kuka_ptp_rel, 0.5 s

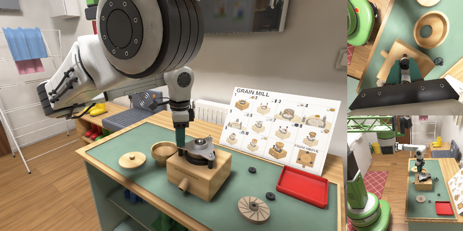R joints -96 66 97 124 -66 -97 20, 632 157 172, 0 0 -100, 75 66 0, 24. Torso joints 428. Camera 149 -194 516, 73 57 -38, 61 -79 -3

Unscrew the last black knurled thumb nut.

PTP_REL {A1 -2.08, A2 -12.25, A3 -7.30, A4 0.52, A5 6.95, A6 -11.91, A7 -56.41}
GRIP(15.0)
